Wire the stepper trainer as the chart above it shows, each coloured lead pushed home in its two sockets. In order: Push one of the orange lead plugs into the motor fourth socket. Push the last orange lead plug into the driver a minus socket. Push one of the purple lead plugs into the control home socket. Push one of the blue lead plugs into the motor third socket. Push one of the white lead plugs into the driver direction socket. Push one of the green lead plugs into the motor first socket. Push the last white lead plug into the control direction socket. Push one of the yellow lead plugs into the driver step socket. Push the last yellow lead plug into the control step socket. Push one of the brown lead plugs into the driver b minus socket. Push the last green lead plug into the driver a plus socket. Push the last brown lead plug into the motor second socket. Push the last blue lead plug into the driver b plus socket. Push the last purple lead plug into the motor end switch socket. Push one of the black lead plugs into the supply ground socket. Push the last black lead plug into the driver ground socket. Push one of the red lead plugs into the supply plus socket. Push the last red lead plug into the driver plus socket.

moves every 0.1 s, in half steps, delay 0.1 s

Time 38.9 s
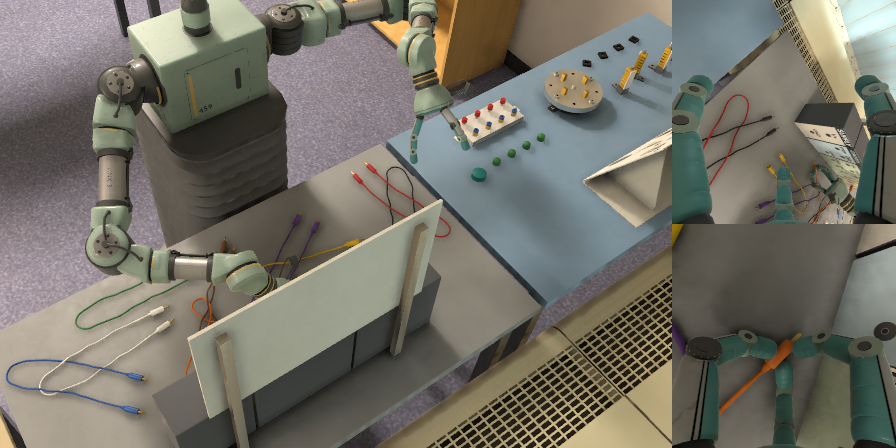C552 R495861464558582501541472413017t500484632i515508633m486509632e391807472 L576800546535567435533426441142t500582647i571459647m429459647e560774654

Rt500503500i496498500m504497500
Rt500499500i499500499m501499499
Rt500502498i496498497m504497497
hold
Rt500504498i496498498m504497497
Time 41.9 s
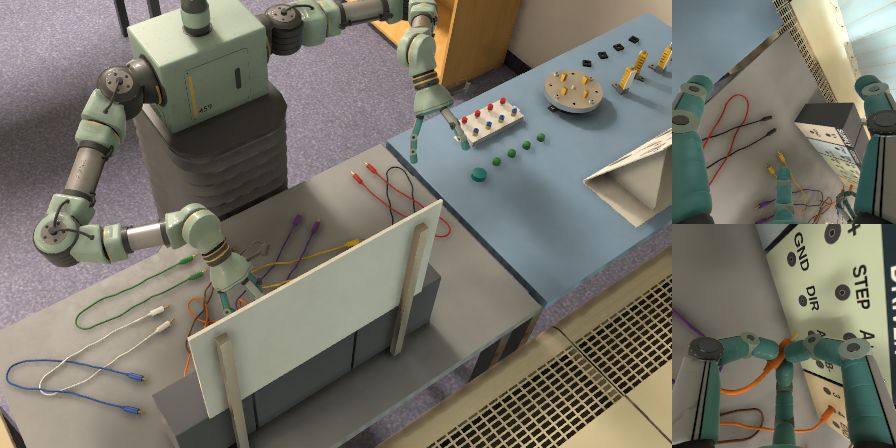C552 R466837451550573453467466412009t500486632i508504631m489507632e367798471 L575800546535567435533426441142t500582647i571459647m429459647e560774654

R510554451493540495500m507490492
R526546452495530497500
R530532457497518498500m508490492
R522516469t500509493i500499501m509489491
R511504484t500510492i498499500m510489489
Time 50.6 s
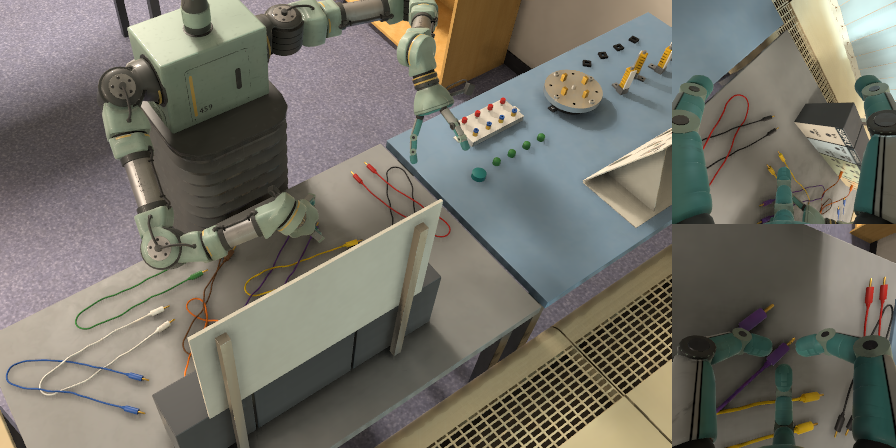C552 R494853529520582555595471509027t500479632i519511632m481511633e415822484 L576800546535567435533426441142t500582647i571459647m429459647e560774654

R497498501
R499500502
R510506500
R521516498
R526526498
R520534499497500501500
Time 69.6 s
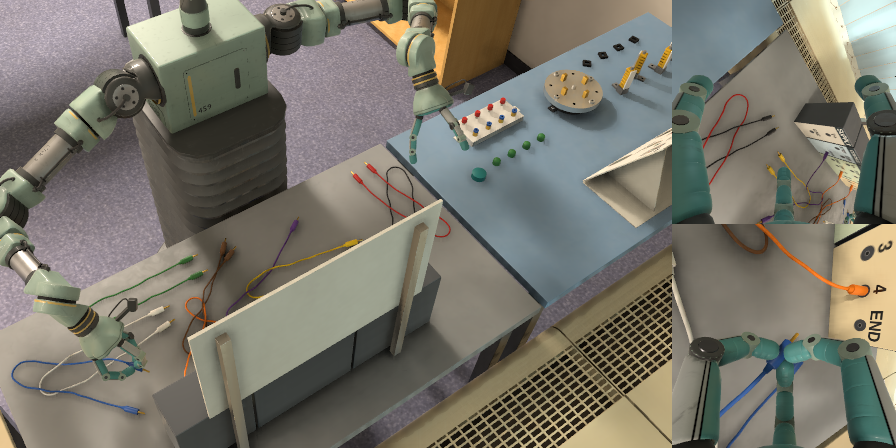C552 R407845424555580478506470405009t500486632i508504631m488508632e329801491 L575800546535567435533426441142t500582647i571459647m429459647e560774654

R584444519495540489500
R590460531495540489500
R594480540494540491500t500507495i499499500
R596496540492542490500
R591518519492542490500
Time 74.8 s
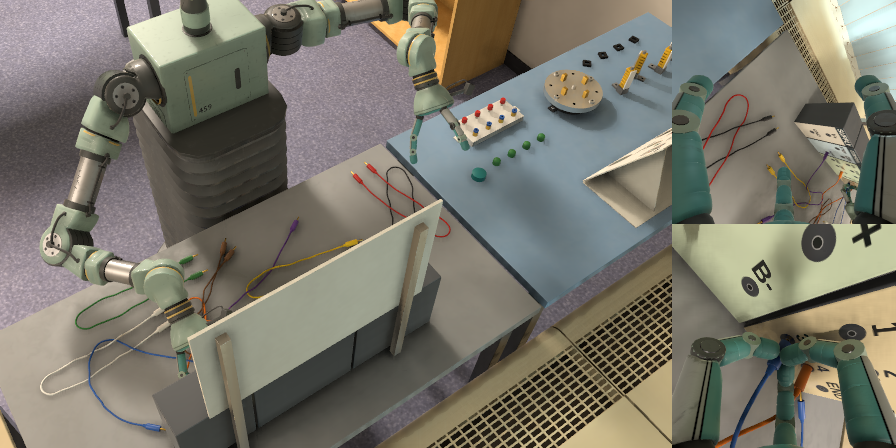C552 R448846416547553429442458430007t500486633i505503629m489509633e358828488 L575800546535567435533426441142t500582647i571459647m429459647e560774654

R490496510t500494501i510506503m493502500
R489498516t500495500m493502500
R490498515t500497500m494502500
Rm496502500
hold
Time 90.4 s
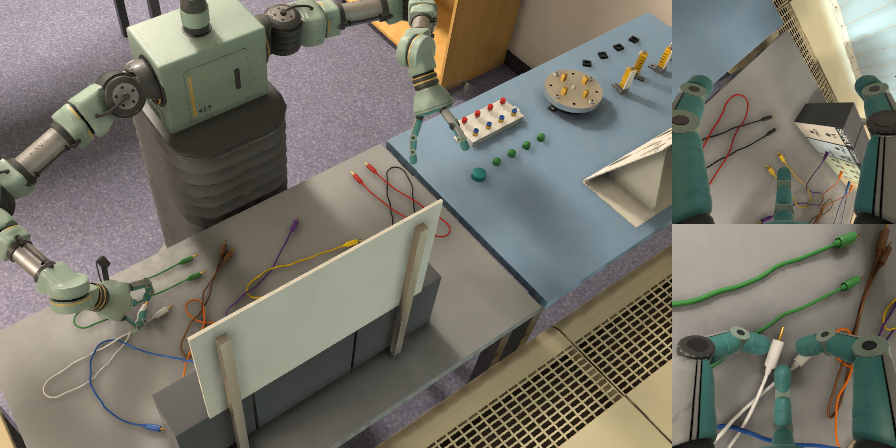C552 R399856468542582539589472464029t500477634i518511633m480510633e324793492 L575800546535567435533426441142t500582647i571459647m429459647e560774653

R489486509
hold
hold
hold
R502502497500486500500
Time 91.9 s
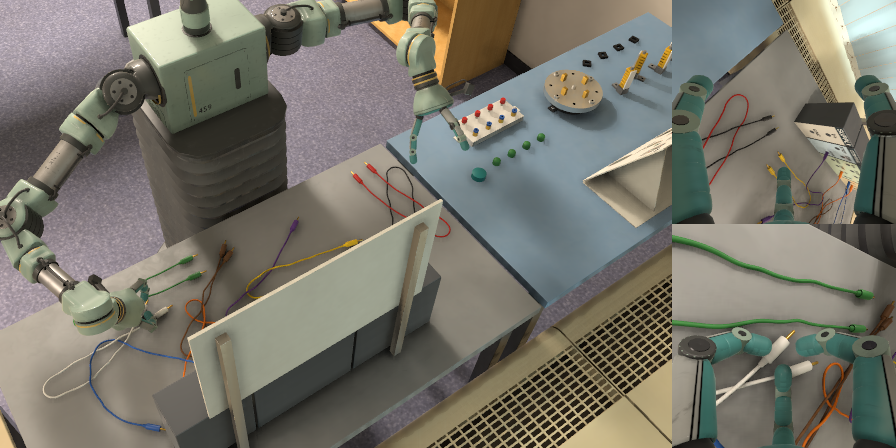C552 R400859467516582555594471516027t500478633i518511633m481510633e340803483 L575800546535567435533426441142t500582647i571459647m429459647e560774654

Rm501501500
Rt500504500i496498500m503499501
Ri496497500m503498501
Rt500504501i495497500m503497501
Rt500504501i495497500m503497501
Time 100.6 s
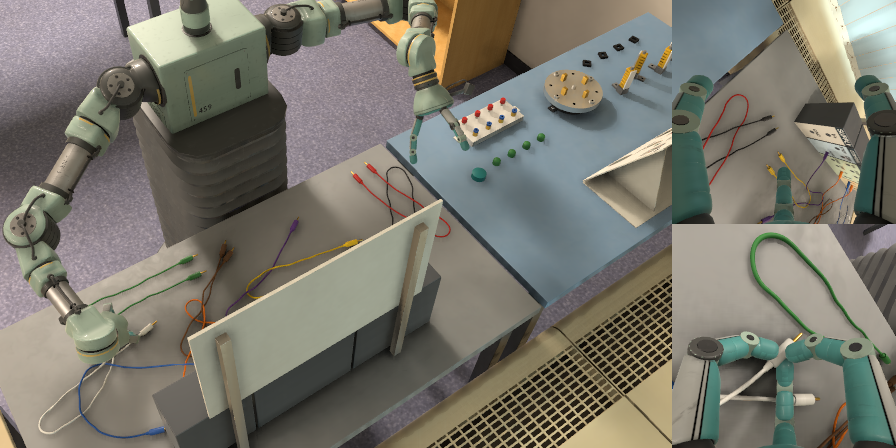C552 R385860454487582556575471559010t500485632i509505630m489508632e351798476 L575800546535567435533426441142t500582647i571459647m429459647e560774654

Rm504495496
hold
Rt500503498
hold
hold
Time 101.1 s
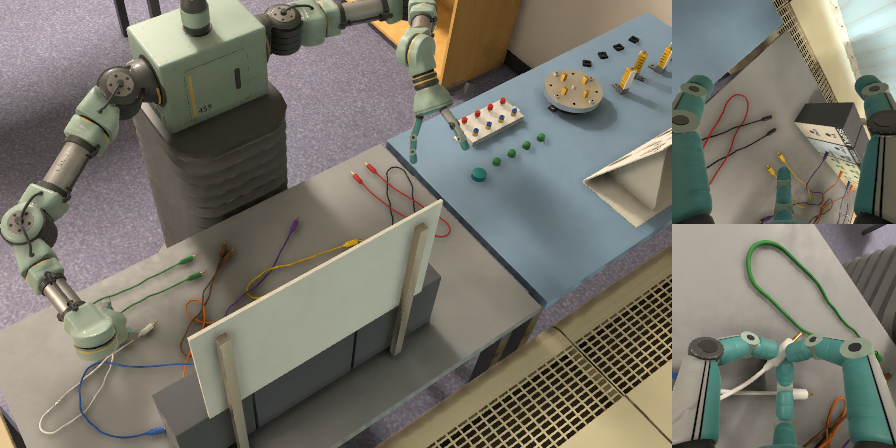C552 R385857454487582556575471559010t500485632i509505631m489508633e350796476 L575800546535567435533426441142t500582647i571459647m429459647e560774654

hold
R499476502498504503500
R501458503495508507500t500505497i498499499m506493494e496462492
R506448502489518512500i498498499m506492494e491448492
R515452503486526520500t500505496e498456492
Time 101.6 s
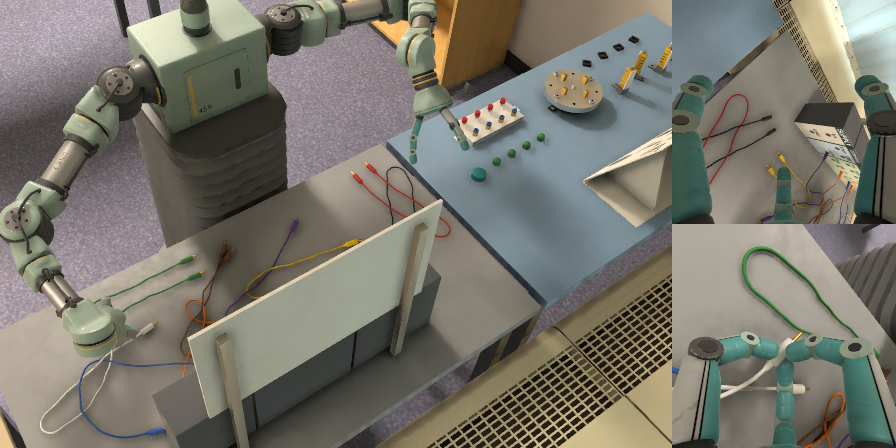C552 R385853454487582555578474557010t500485632i509505631m489508632e349793475 L575800546535567435533426441142t500582647i571459647m429459647e560774654

R523456501481532524500
R532460500481534524500t500506496m506492493
R536464501480536522500
R539468500481538521500i499500500
R540470501479538520500
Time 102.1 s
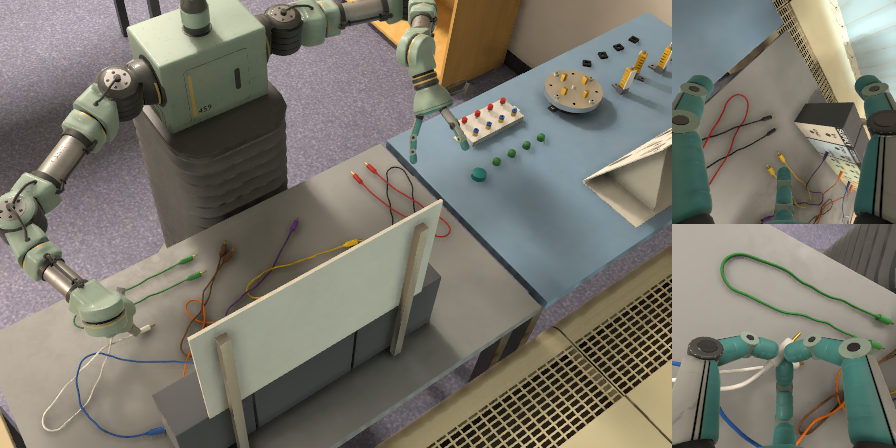C552 R392844453485588546594498535009t500485632i509504630m489507632e349783474 L575800546535567435533426441142t500582647i571459647m429459647e560774654

R540470501480538518500
R542472502480536515500
R542474502480538515500
R544478503478538514500
R547480503476540513500i500501501m507491493
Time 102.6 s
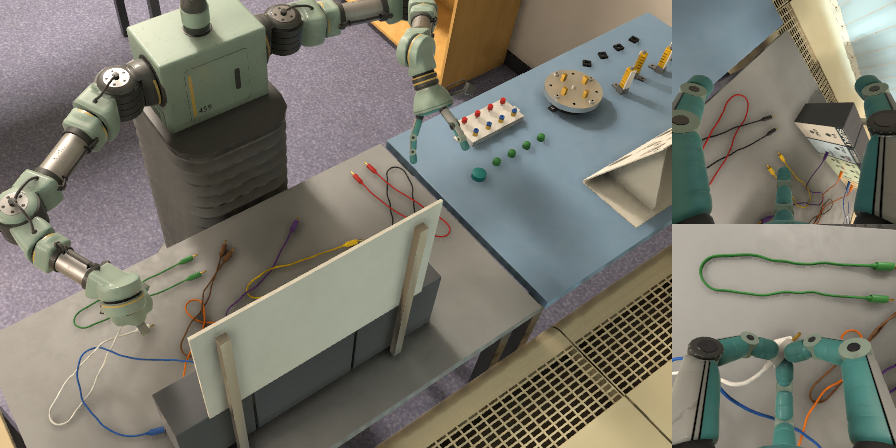C552 R401839453485592537599512508009t500485632i509504630m489507632e352780472 L575800546535567435533426441142t500582647i571459647m429459647e560774654

R548484504476538510500
R547486506477540509500
R549488507478540507500
R548490509478540504500
R548492509477540501500
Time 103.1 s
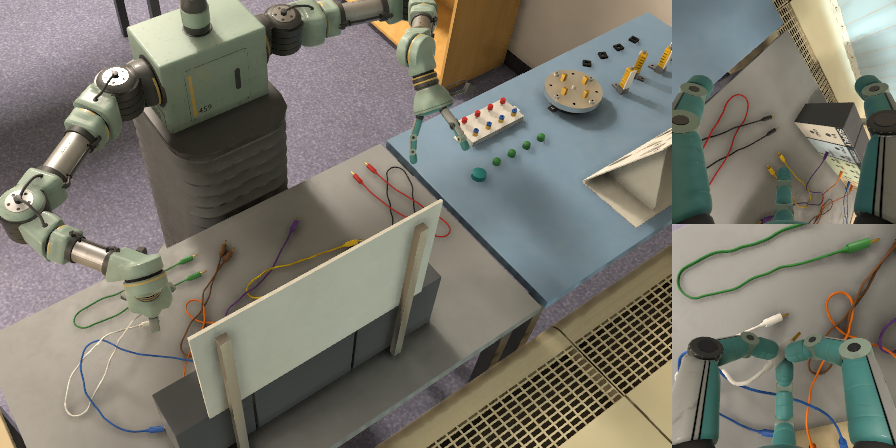C552 R412836453487596524595519475009t500485632i509505631m489507632e356776471 L575800546535567435533426441142t500582647i571459647m429459647e560774654

R548492509478540500500
R549494510480542498500e525502493
R550496508478542497500e527504492
R549498510479542495500e522502493
R549496510480540494500t500507495i501500501m507491492e523498494
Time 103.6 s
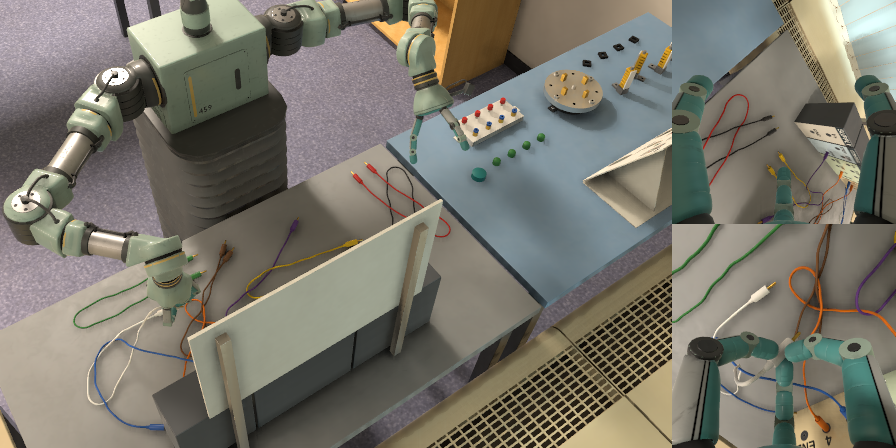C552 R425835455494599509580510441009t500485632i509505631m489507632e361775469 L575800546535567435533426441142t500582647i571459647m429459647e560774654

R549496510481540489500e522498493
R549496510482542488500e521502495 Le501496496
R549496510483542486500
R549498510483540486500
R549498510484540484500
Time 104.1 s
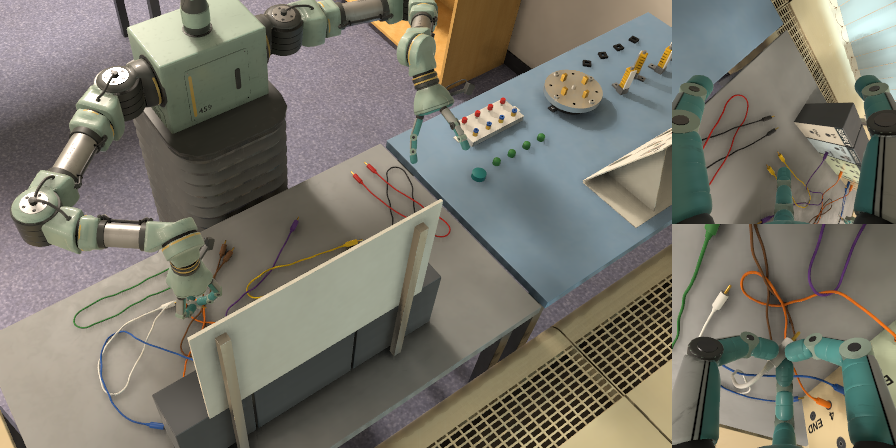C552 R436835456502600497560496420010t500485632i509505631m489507632e364774468 L575800546535567435533426441142t500582647i571459647m429459647e560774654

R549498510485540483500
R549496510486540478500
R549498510487538476500
R548498509488538475500
R549498510491538474500
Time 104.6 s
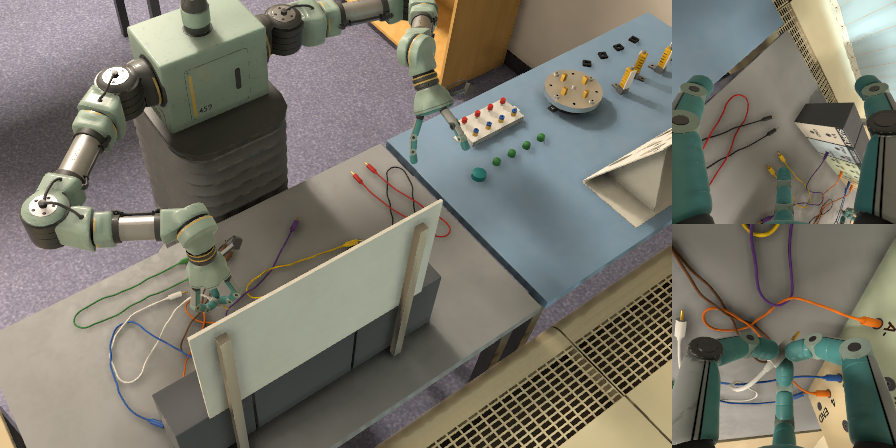C552 R448835457514598483531480407010t500485632i509505631m489507632e368775467 L575800546535567435533426441142t500582647i571459647m429459647e560774654

R549498510493538471500
R549498510494536469500
R548498509494534469500
R548500509496532468500
R549502507498532467500
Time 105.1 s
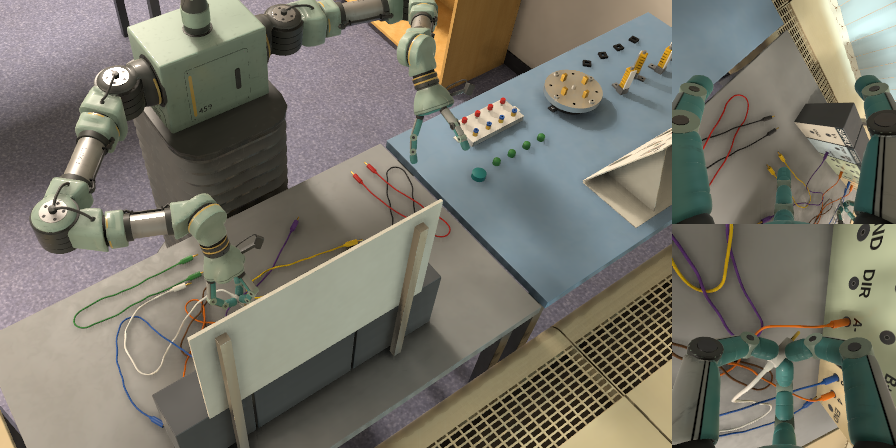C552 R459835459529592473499472404010t500485632i510505631m489507632e372778466 L575800546535567435533426441142t500582647i571459647m429459647e559774654

R548504504501532464500
R547508499503530463500
R547512496503528463500
R543516491505528462500t500508494i499500500m508490491
R538522487505526462500t500507495i500500501m507490492
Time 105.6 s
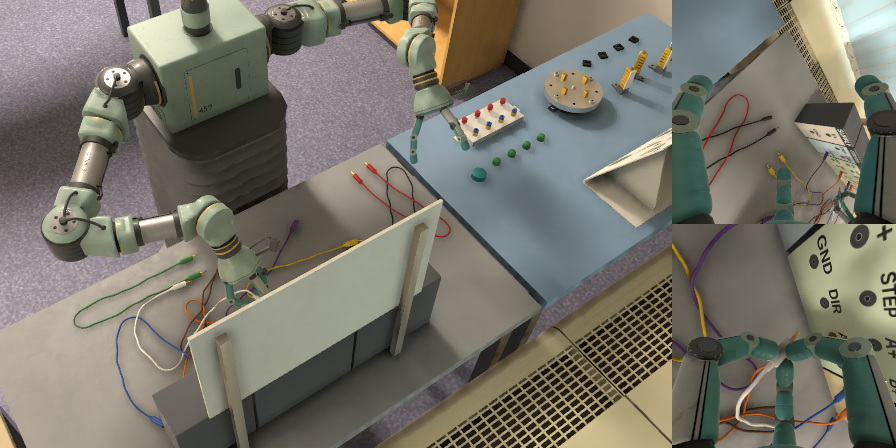C552 R472838458546581464466479408010t500485632i510505631m489507632e376788467 L576800546535567435533426441142t500582647i571459647m429459647e560774654

R531528480507524461500
R524532475510522461500t500508494i499500500m508490491
R520536470510520461500t500509494i497499499m509489490
R521536466509518465500i496499498
R521528463506512477500e504550515
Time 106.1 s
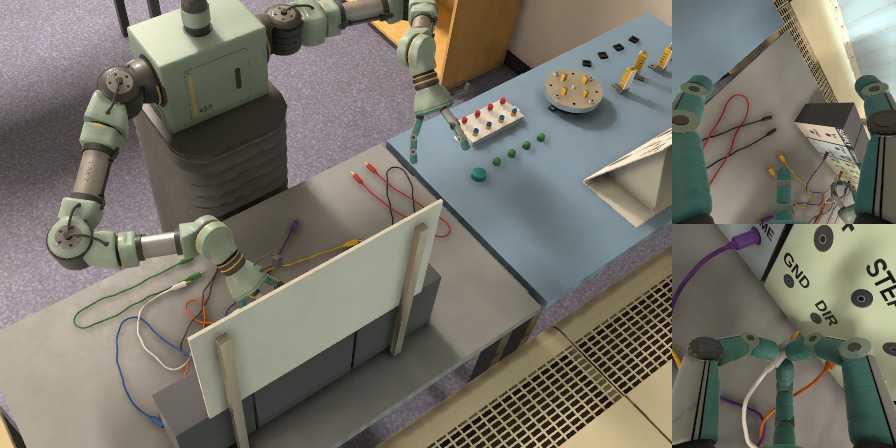C552 R479844453560570461449496414010t500485632i510505632m489507632e373799470 L575800546535567435533426441142t500582647i571459647m429459647e560774654

R522518464i497499498m509488490e517530507
R517508475t500507495i499500500m508489491
Rt500506496i501501501m506491493
Rt500507495m507491492
hold
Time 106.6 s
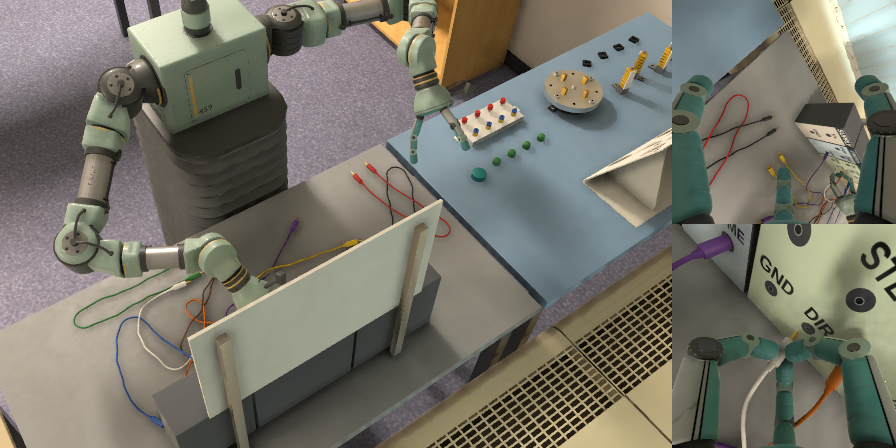C552 R483848447564566460445502416009t500485632i509505631m489507632e375805472 L576800546535567435533426441142t500582647i571459647m429459647e560774654

hold
hold
hold
R496498499
hold
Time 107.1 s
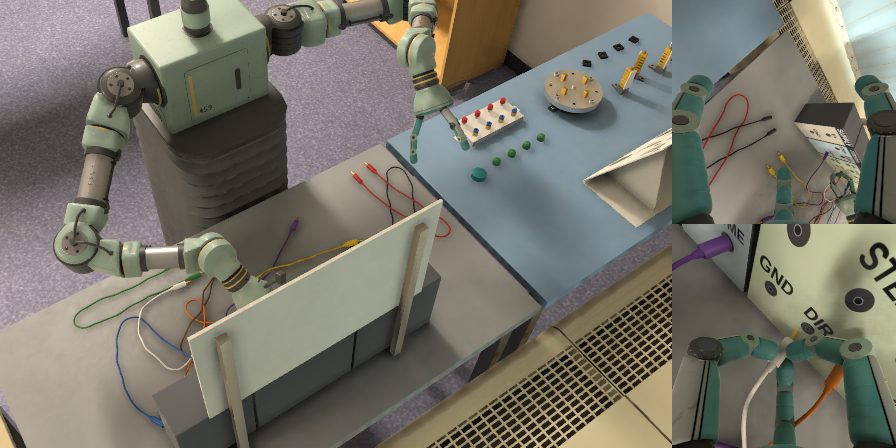C552 R483848447564566460445502416010t500486632i510505632m489508632e375805472 L576800546535567435533426441142t500582647i571459647m429459647e560774654

hold
hold
hold
R497498498
R495498494
R494496491
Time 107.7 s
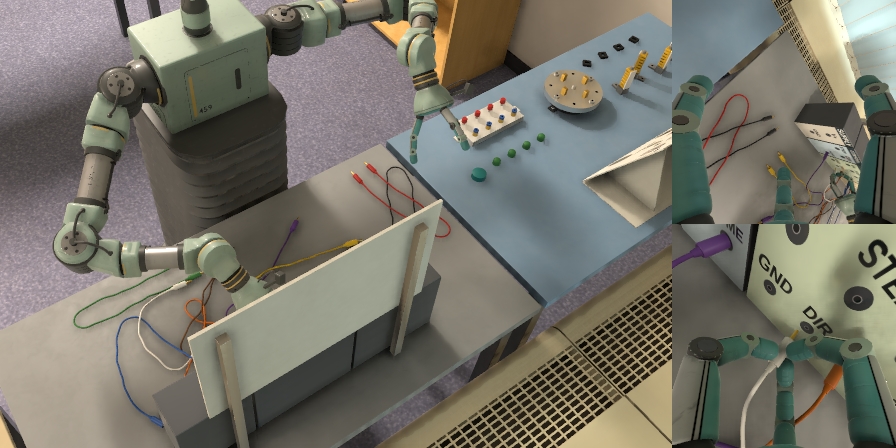C552 R483848447564566460445502416010t500486632i510505632m489508632e374805472 L576800546535567435533426441142t500582647i571459647m429459647e560774654

R497496491t500506497i493496495m508494495
R498496492
R500496493
R502496494
R503498495
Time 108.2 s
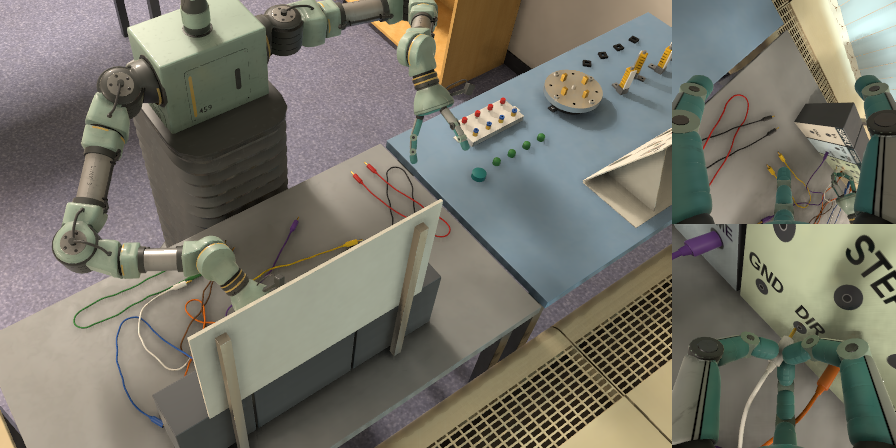C552 R482847445564566460445502416007t500485632i507503629m490508633e374805471 L575800546535567435533426441142t500582647i571459647m429459647e560774654

R503498495498502499500
R503498495498504499500
Rt500508495i496498498m509493493
Rt500509495i495498498m510492492
Rt500510494i495497497m511491491
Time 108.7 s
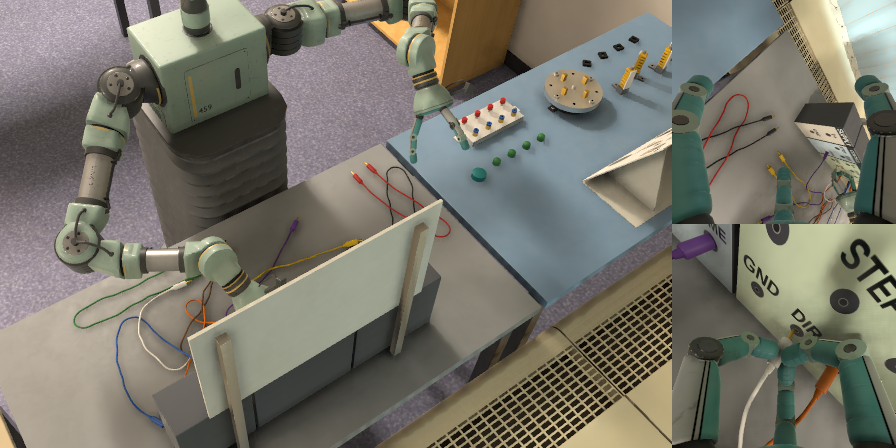C552 R483848444563566458444501417006t500485633i505503628m491508633e376805471 L575800546535567435533426441142t500582647i571459647m429459647e560774654

hold
Rt500511494
Ri496498498
Rt500510494i497499500m507490493
R499496502m507490493
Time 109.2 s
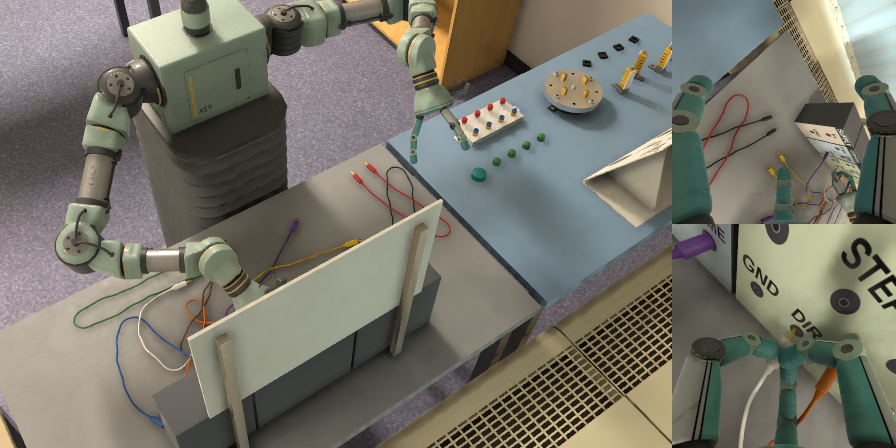C552 R483848444563566458444501417003t500486634i503501626m493510632e376805471 L575800546535567435533426441142t500582647i571459647m429459647e560774654

R495496504500498500500t500509494i499500501m507491494
R493496507500496500500t500509495i499500502m506491495
R492496509t500507496i502502503m503492497
R492498509t500506496i502502503m502493497
R494498505t500505497i502502504
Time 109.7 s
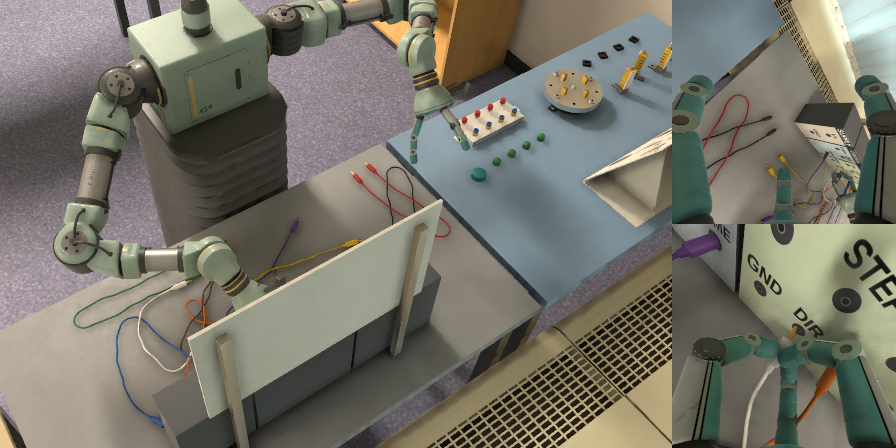C552 R483847445564566459445501416003t500486634i503501627m494510633e375805471 L576800546535567435533426441142t500582647i571459647m429459647e560774654

Ri502502504m501493498
hold
Ri502502503
Ri502502502m501494497
R494498505t500505497i502502502
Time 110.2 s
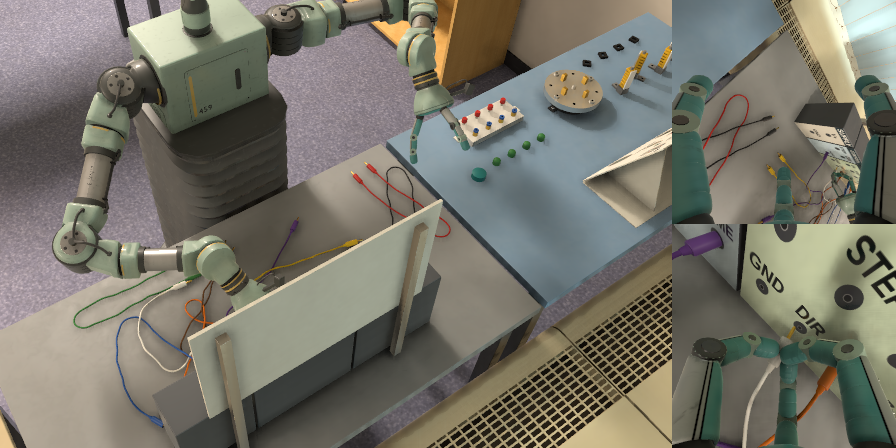C552 R482848445564566459445501416005t500486635i505502630m493510634e374805472 L576800546535567435533426441142t500582647i571459647m429459647e560774654

R485496519m500494498
R476494532501496503500t500504497
R469484544496488509500t500504498i501501501
R468476551492480519500
R472468551489474524500e495452487
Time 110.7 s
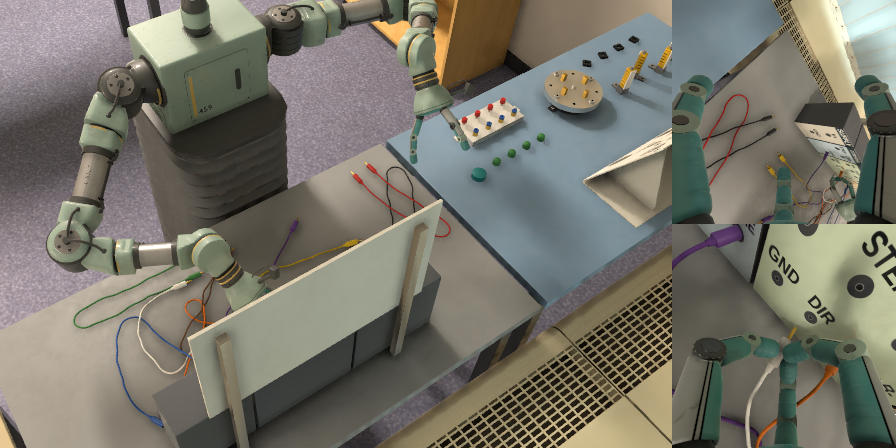C552 R478846451563567461449498414006t500486635i507504632m492510634e371805472 L575800546535567435533426441142t500582647i571459647m429459647e560774654

R485474550488472528500
R504496547488472528500
R521522544488472528500
R529540539488472528500
R526548530488472528500
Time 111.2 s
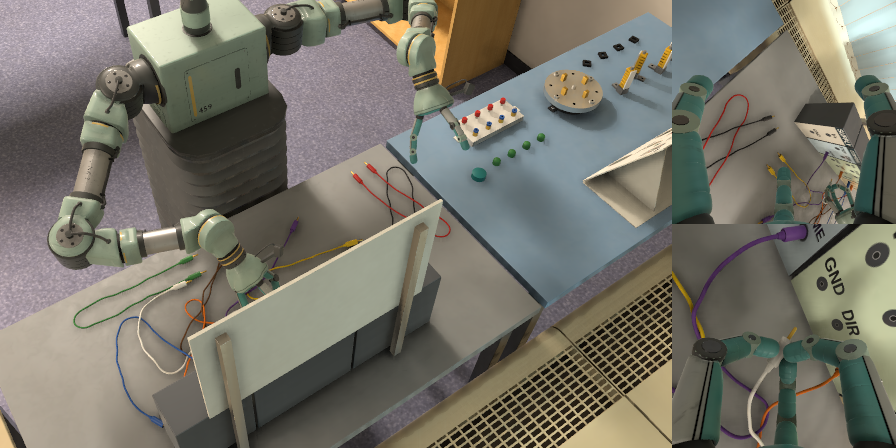C552 R478846461556576467470481406007t500486635i507504632m492509634e375797469 L575800546535567435533426441142t500582647i571459647m429459647e560774654

R518554520490476525500
R509556511492480519500
R503548507
R499536502t500502498m500497499
Rt500501500m500499500
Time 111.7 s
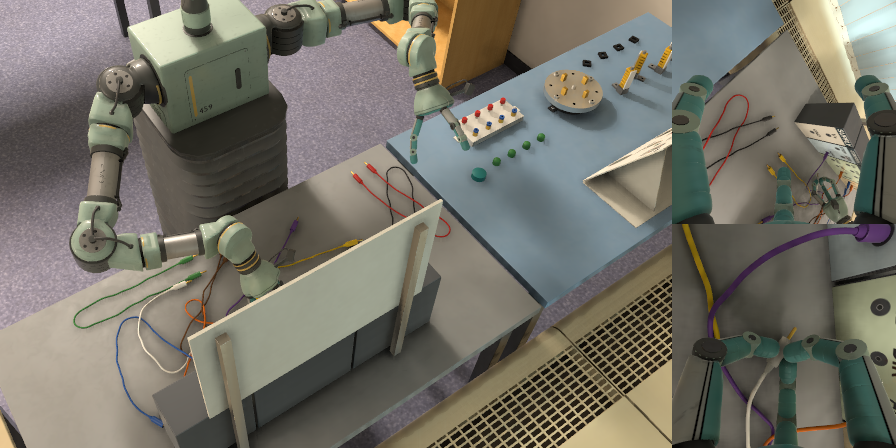C552 R482858465549582470488472405007t500486635i507504632m492509634e384800469 L576800546535567435533426441142t500582647i571459647m429459647e560774654

Rt500499500i501501500m499501500
R497498501t500497500i503501500m497501500
Rt500495500i504502500m496502500
Rt500494499i507504500m494503499
Rt500491498i512507500m489504499
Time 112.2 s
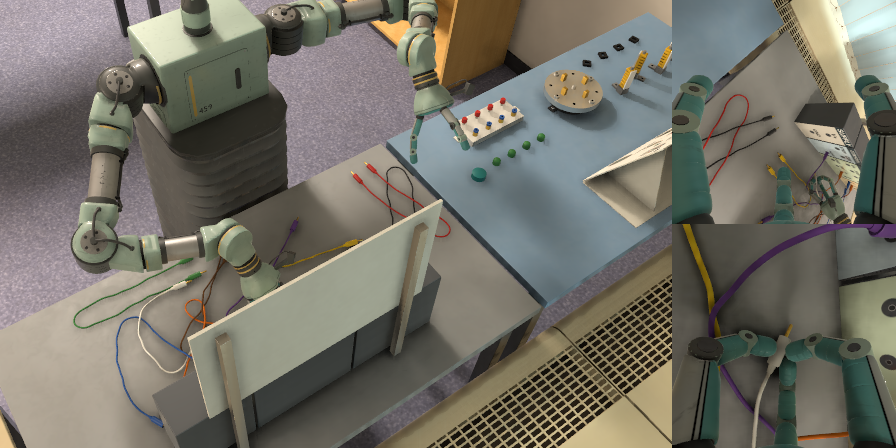C552 R482860465549582470488472405016t500481635i511506632m488511634e384802470 L576800546535567435533426441142t500582647i571459647m429459647e559774654

Ri510506501m491502499
Rt500497499
Rm497499500
hold
hold
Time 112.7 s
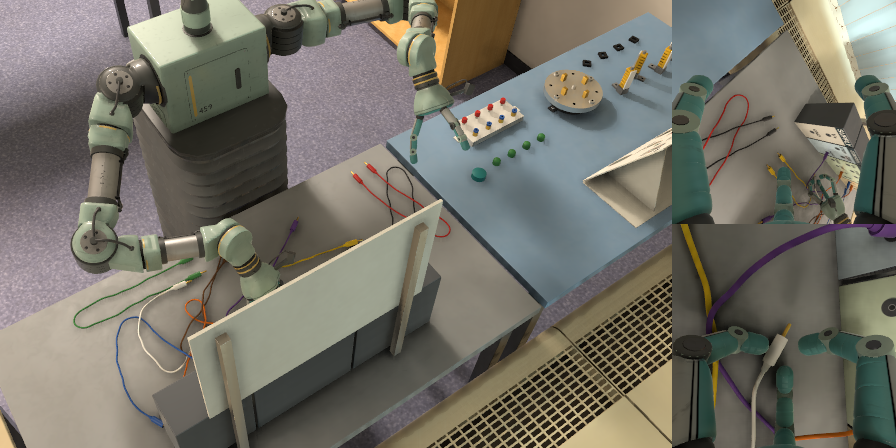C552 R482860465549582470488472405033t500475633i521512633m479513633e384802470 L576800546535567435533426441142t500582647i571459647m429459647e559774654

hold
hold
R497490501t500502499i499499499m502499499
R497472501t500505498i495497497m505497497
R497454501t500502499i499499499m501499499
R497444501t500503499i496498498m504498498
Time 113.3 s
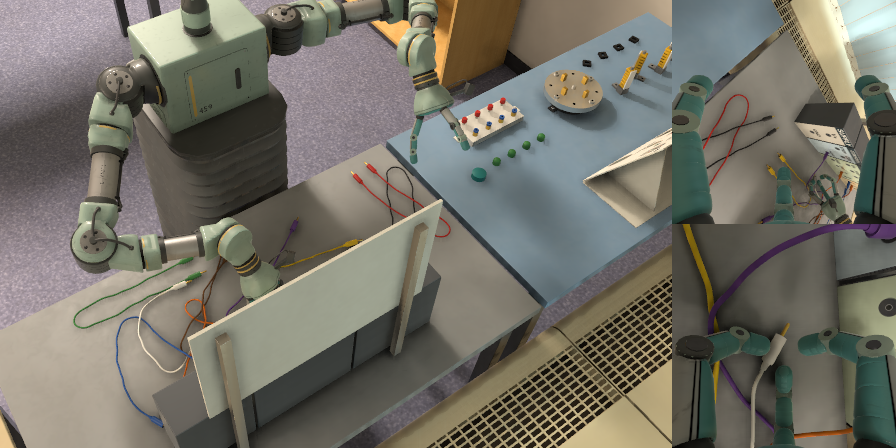C552 R481858465549582470488472405029t500477632i519511632m481511632e384801470 L576800546535567435533426441142t500582647i571459647m429459647e560774654

R499450502t500500501i500500502m500500502
R499468502t500501500i498499500m502499500
Rt500499501i501501502m499501502
Ri501501501m499501501
hold
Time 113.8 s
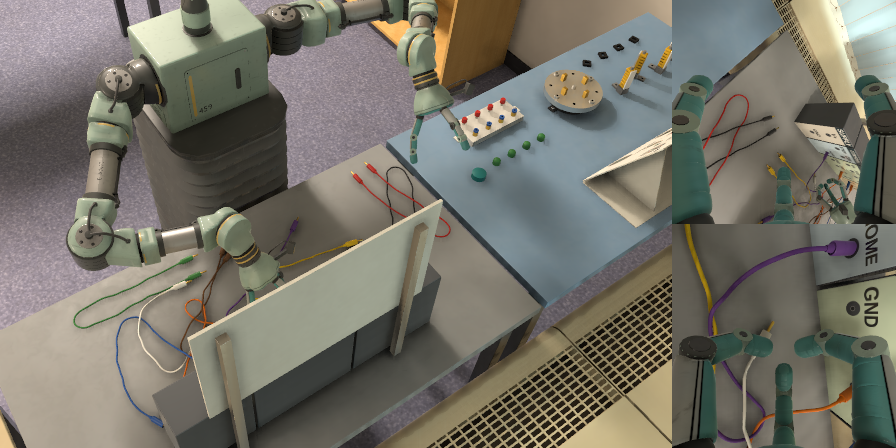C552 R482850465549582470488472405025t500479632i518510632m482510633e384796468 L576800546535567435533426441142t500582647i571459647m429459647e560774654

hold
R493472500497498501500t500494500i506503500m494503500
R487446501493496503500t500487503i513507505m487507505e501458491
R476424500483492507500t500484509i516509512m484509512
R466430501475488512500t500482513i513507510m487507510
R467476502470486516500i510506508m490506508
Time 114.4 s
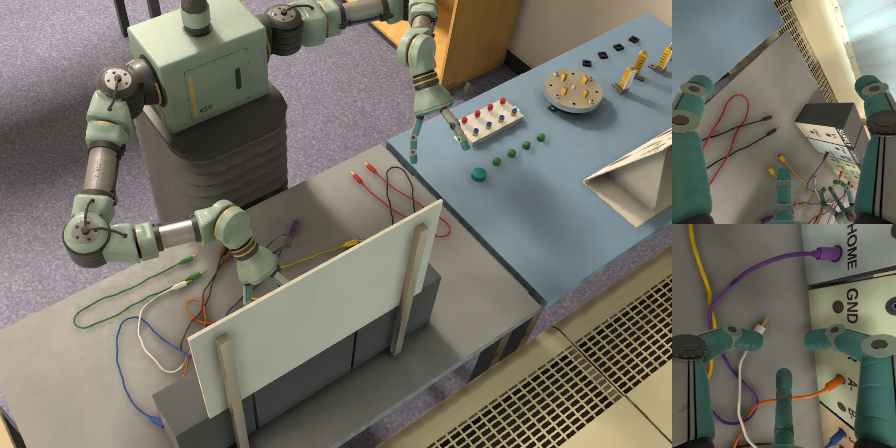C552 R479841465548581466492465407058t500464639i532518641m468519642e383788467 L576800546535567435533426441142t500582647i571459647m429459647e559774654

R477528501470486516500
R489556502480492511500t500497502i503502502m497502502
R494554501t500499500
R496532499
R497514501
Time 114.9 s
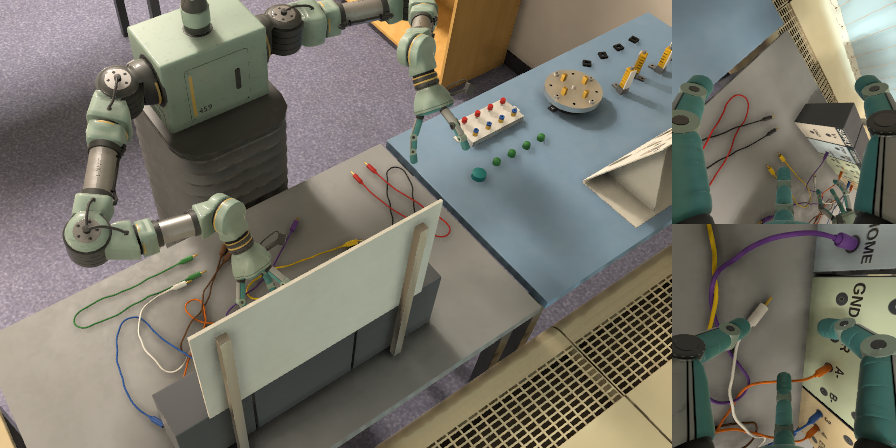C552 R476846465544579457502451413076t500454647i540523646m460523647e384792467 L576800546535567435533426441142t500582647i571459647m429459647e560774654

hold
hold
hold
R497512501
R497526501
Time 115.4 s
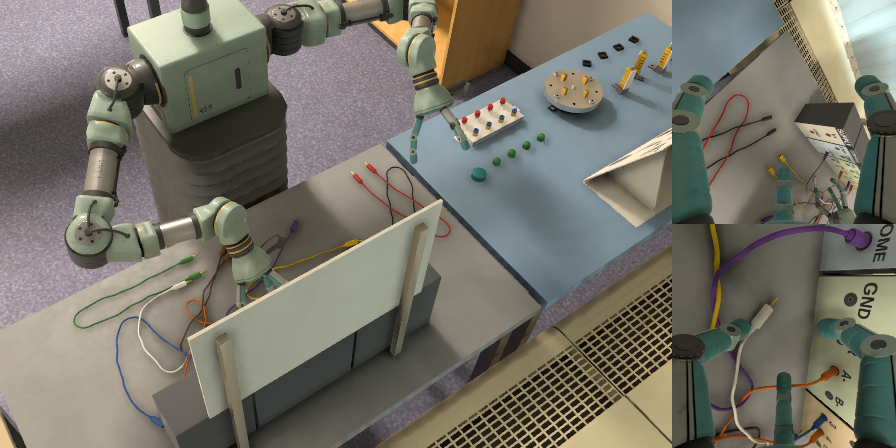C552 R476848464544579456502451413075t500454647i540523646m460523647e384794468 L576800546535567435533426441142t500582647i571459647m429459647e559774654

R496534502
R496528502
R497516501
R498506503
R495504514
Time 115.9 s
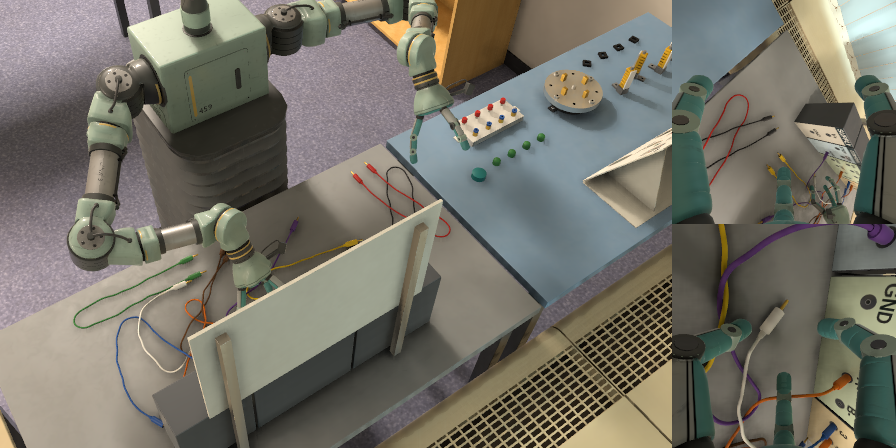C552 R476853465544579457502451413074t500456646i540523646m460523647e383797468 L575800546535567435533426441142t500582647i571459647m429459647e560774654

R493502527t500498500
R491502545t500496500
R489496555
R489482551t500494501
R489464536t500494501e513480495
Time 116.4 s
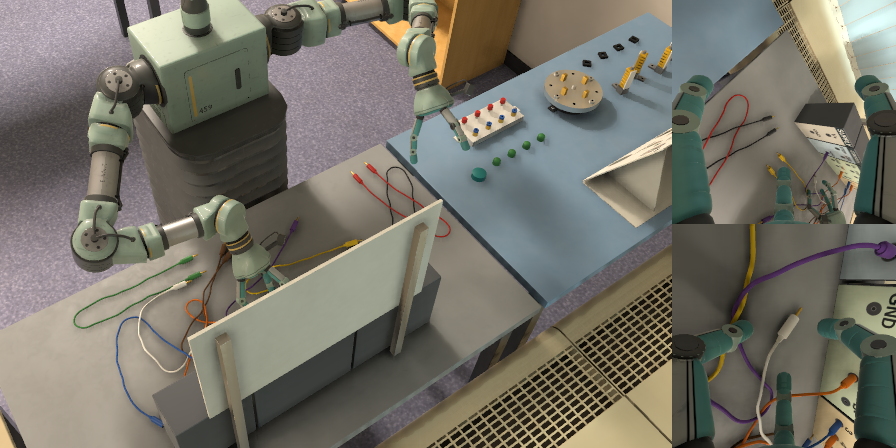C552 R474853473544579457502451413075t500455646i540523646m460523647e385799469 L576800546535567435533426441142t500582647i571459647m429459647e560774654

R494452520t500496501
R496452509
R498468503
Rt500500499
Rt500502499
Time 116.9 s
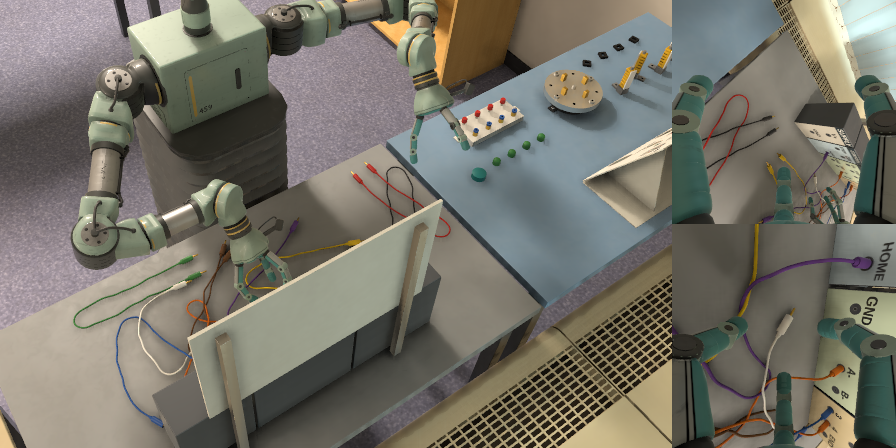C552 R474846476544579457502451413077t500451647i540523646m460523647e386794468 L576800546535567435533426441142t500582647i571459647m429459647e560774654

R497496501t500503500
Rt500502500
R497498501500498500500t500504499i496498497m504498497
R503504495507490497500t500509493i490494488m510494488
R507512490515480493500t500511489i489493487m511493487
R510516485521474490500t500512488i490494490m510494490
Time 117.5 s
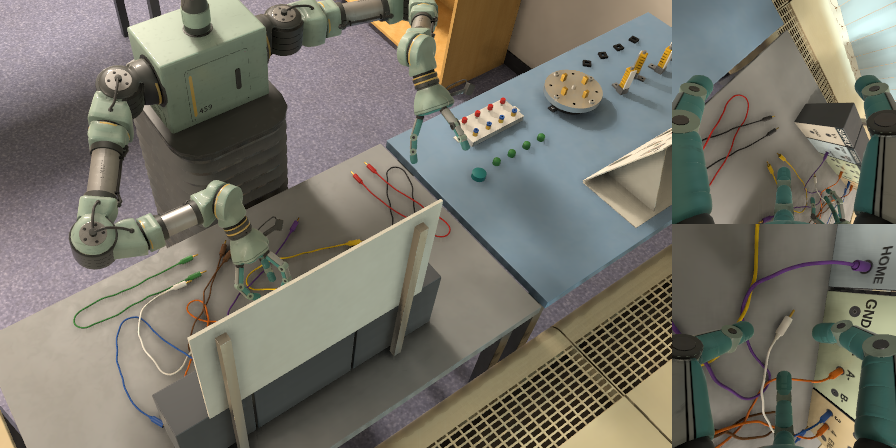C552 R474846475546579460505453412059t500460642i532518639m468518639e386794468 L576800546535567435533426441142t500582647i571459647m429459647e560774654

R511516484524472490500t500510493i491495496m509495496
R513516485525472493500i497499499m503499499
R516516484523472494500i496498500m505498500
R519516484517480497500t500503499
R520518485t500494502i498499499m502499499
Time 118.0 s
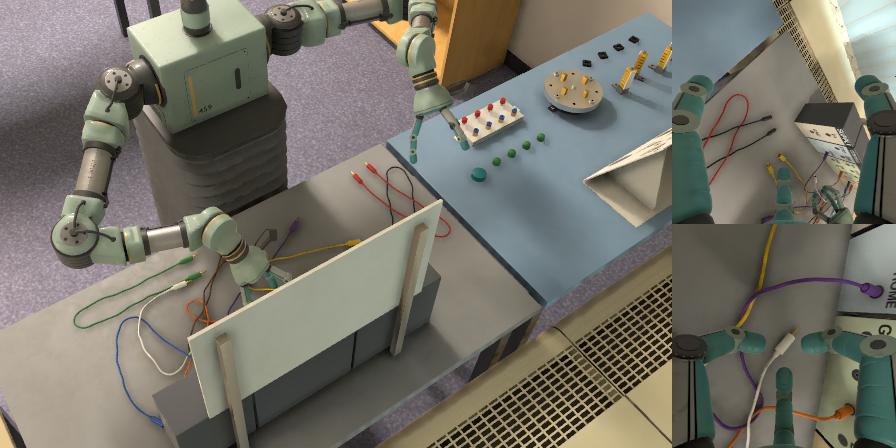C552 R478850472556582485522468408036t500473633i522513633m478513633e377795468 L575800546535567435533426441142t500582647i571459647m429459647e560774654

R514514490503496499500t500502498i493496497m506496497
Rt500503499i498499499m502498499
Rt500507497i496498498m504497498
Rt500503500i501500501m499500501
Rt500501500i499499500m501500500
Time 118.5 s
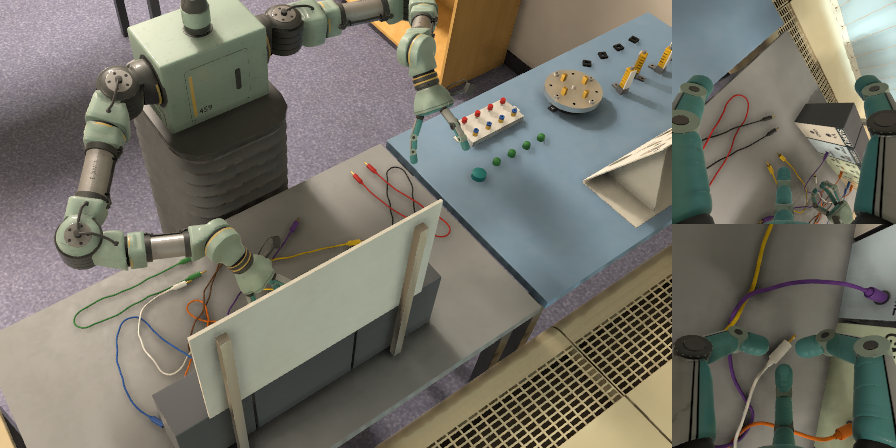C552 R481853471556582489524471408026t500476632i517510631m483510631e378796468 L576800546535567435533426441142t500582647i571459647m429459647e560774654

Rt500503499i495497498m505497498
Rt500501500i500500501m500500501
Rt500503499i497499499m503499499
Rt500500501i503502502m496502502
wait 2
R501506488503496499500
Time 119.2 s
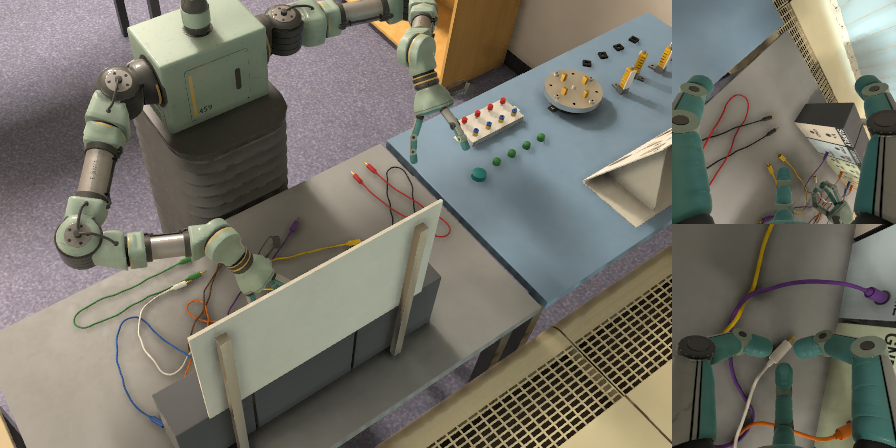C552 R481853471556582489524471408025t500479632i517510632m482510632e378796468 L576800546535567435533426441142t500582647i571459647m429459647e560774654

R503514478503490499500
R504526473503488499500
R503534478500488500500
R502532487
R499524494
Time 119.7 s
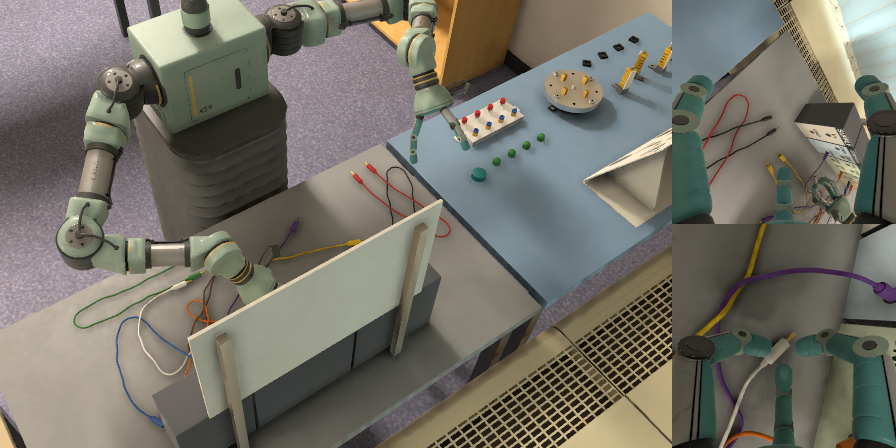C552 R482857467557582493530472409026t500478632i518511632m481510632e379797469 L576800546535567435533426441142t500582647i571459647m429459647e560774654

R497512501
hold
R497502501
Rt500505500i496498500m504498500
hold
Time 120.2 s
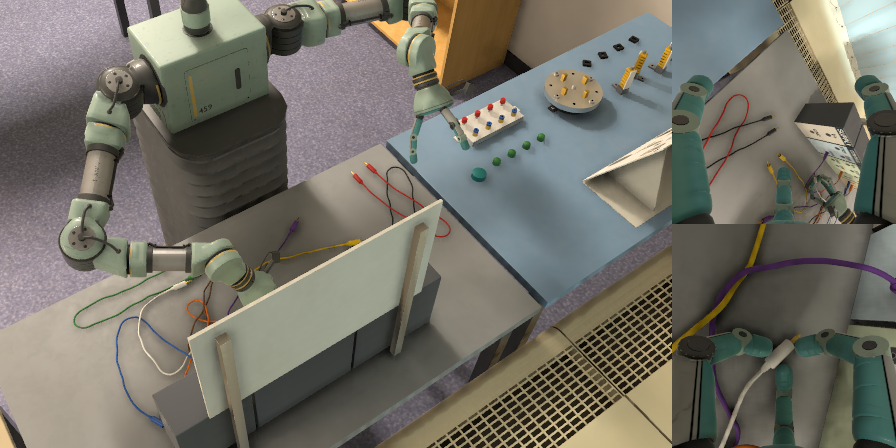C552 R482860466557582494531472409026t500479632i518511632m482511632e379799469 L575800546535567435533426441142t500582647i571459647m429459647e560774654

Ri496498500m504497500
Rt500503501i496497500m504497500
Rt500503501i496497500m504497500
Rt500503500i496497500m504497500
Rt500499500i499500500m501499500
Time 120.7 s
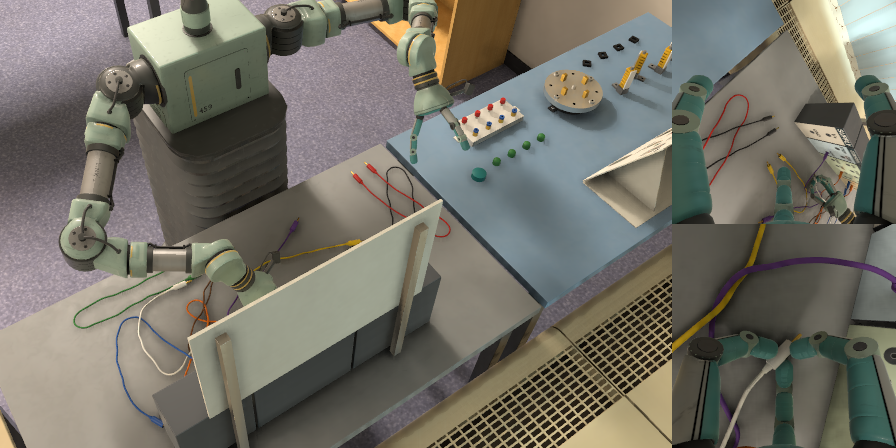C552 R482861466557582494531472409013t500485633i512507632m487508633e379799469 L576800546535567435533426441142t500582647i571459647m429459647e560774654

Rt500502498i497498498m504498497
Ri496498497m504497496
hold
R496496502t500503498i497499499
R496490502m504497497
